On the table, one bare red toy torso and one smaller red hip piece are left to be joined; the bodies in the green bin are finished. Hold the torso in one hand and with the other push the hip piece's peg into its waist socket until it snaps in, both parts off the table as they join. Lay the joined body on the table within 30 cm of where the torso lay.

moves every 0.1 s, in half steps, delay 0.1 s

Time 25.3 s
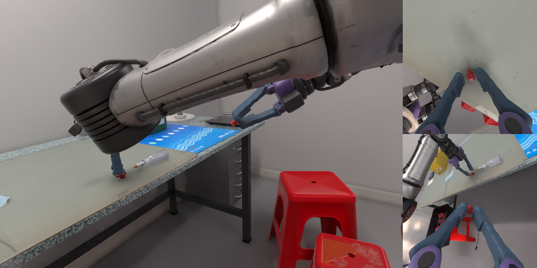C514 R521529380415551510549573548012e644491399 L443564401503600501458500591025e475511327

L502516502
L500512500
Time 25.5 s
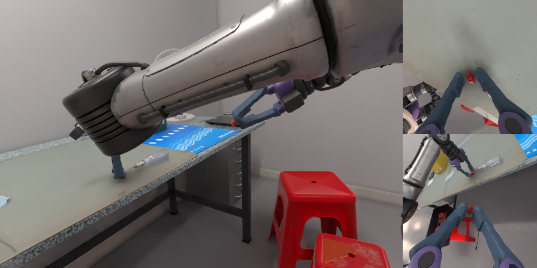C514 R521529380415551510549572548012e644491399 L444567401503600501458500591025e476513327

L500506500
L500502500
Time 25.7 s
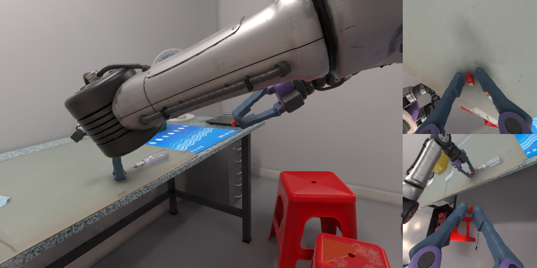C514 R521529380415551510549573548012e644491399 L444568401503600501458500591025e476513327

hold
hold
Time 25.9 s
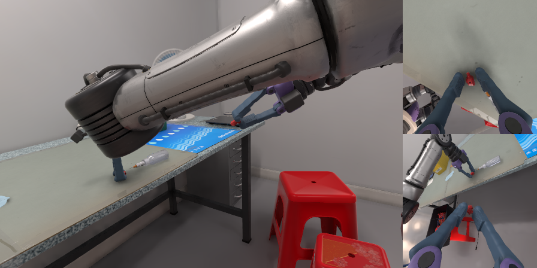C514 R521529380415551510549573548012e644491399 L444568401503600501458500591025e476513327

L500500500500500500475
hold
hold
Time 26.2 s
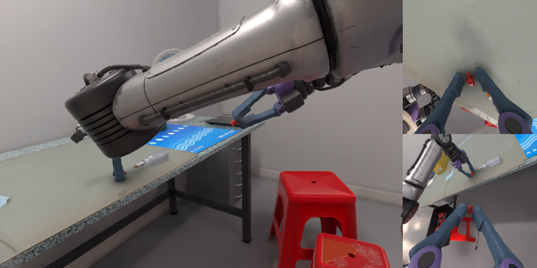C514 R521529380415551510549573548012e644491399 L444568401503600501458500591024e476513327

hold
hold
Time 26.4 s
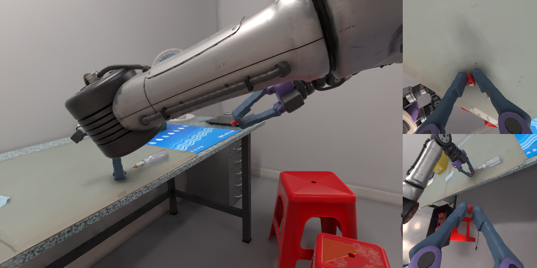C514 R521529380415551510549573548012e644491399 L444568401503600501458500591015e476513327

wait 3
L500490500
L500474500
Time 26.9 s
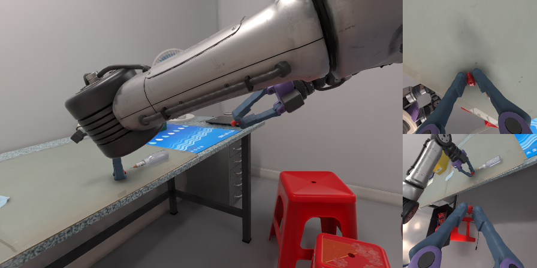C514 R521529380415551510549573548012e644491399 L444568401503600501458500591015e476513327

L498454498
L504438498502500500500
